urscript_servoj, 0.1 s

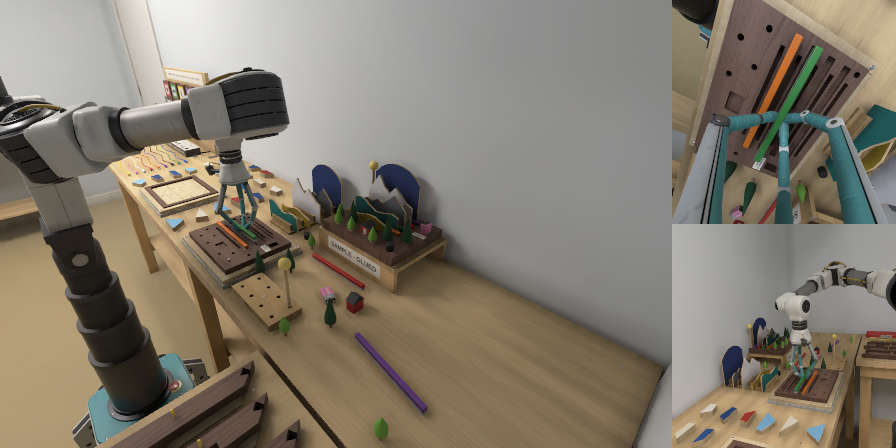R joints 106 45 -115 118 -88 75 -107, 397 -137 59, 0 -3 -100, 100 -5 0, 5, tips 0 -16 199, 6 2 198, -4 2 198. Torso joints 384. Base. Camera 31 -996 554, 56 67 -48, 76 -65 -2
servoj([1.8565, 0.7880, -2.0056, 2.0642, -1.5348, 1.3039, -1.8621])
rq_move(248)
set_thumb([0.000, -0.016, 0.199])
set_index([0.006, 0.002, 0.198])
set_middle([-0.004, 0.002, 0.198])
set_torso([0.384])
set_base([0.000, 0.000, 0.0000])

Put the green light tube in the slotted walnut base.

servoj([1.8464, 0.7894, -2.0062, 2.0662, -1.5373, 1.2947, -1.8608])
rq_move(246)
set_thumb([-0.001, 0.004, 0.192])
set_index([-0.001, -0.010, 0.193])
set_middle([0.006, -0.013, 0.191])
set_base([0.000, 0.000, 0.0002])
